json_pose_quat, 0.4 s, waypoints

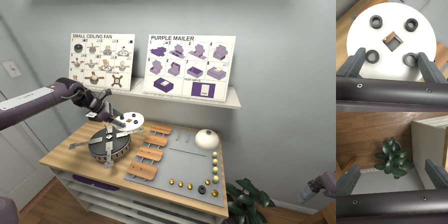R 434 -358 1055, 0 0 -100, 0 100 0, 110. L 582 440 1065, 42 -49 -77, -76 -65 0, 87. Base. Head 19 34. Camera 139 29 1493, 78 26 -56, 32 -95 0
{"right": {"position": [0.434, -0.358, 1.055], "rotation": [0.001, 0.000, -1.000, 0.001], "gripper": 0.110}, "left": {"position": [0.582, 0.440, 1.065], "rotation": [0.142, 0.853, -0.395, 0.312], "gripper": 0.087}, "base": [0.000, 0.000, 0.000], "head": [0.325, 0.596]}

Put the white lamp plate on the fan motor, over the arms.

{"right": {"position": [0.434, -0.357, 1.055], "rotation": [0.000, 0.000, -1.000, 0.001]}, "left": {"position": [0.531, 0.570, 1.066], "rotation": [0.151, 0.844, -0.409, 0.311], "gripper": 0.077}}
